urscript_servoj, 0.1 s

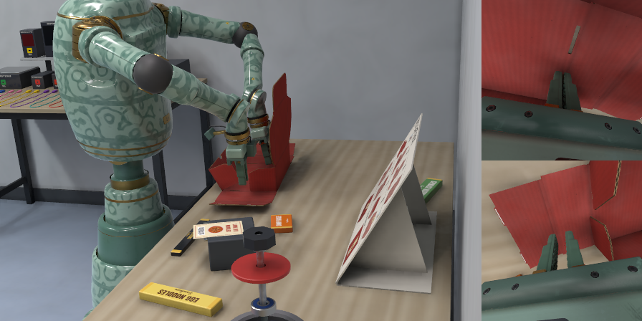R joints 85 44 -115 103 96 -61 79, 425 -191 72, 1 18 -98, 1 98 18, 14. L joints 83 26 -123 97 75 -63 106, 435 136 16, 18 0 -98, -1 100 0, 2. Torso joints 375. Base. Camera 830 -1851 686, -23 92 -31, 97 22 -7
servoj([1.4881, 0.7682, -1.9987, 1.7932, 1.6691, -1.0635, 1.3726]) # right
rq_move(223) # right
servoj([1.4427, 0.4550, -2.1435, 1.6926, 1.3083, -1.0967, 1.8473]) # left
rq_move(250) # left
set_torso([0.375])
set_base([0.000, 0.000, 0.0000])

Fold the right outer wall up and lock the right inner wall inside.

servoj([1.4610, 0.8462, -1.9568, 1.7496, 1.7598, -1.0114, 1.1689]) # right
rq_move(155) # right
servoj([1.4272, 0.4474, -2.1467, 1.6702, 1.3021, -1.0823, 1.8261]) # left
rq_move(255) # left
set_base([0.000, 0.000, -0.0002])
